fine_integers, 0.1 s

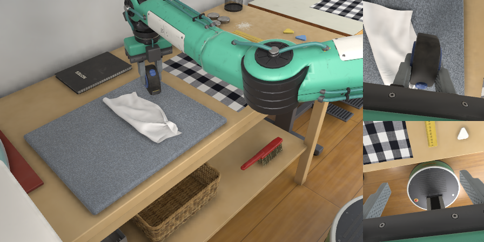R 578 6 278, 0 0 -100, 0 -100 0, 110. L 737 501 101, 8 -3 -100, -33 -94 0, 32. Camera 101 962 590, 58 -51 -64, -69 -73 -4
57808,637,27812,31398,-5,-34,11000,73711,50083,10072,30779,-5286,1296,3171

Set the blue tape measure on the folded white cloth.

57795,639,27790,31406,-1,-16,11000,72258,54613,9713,31251,-1908,1304,0
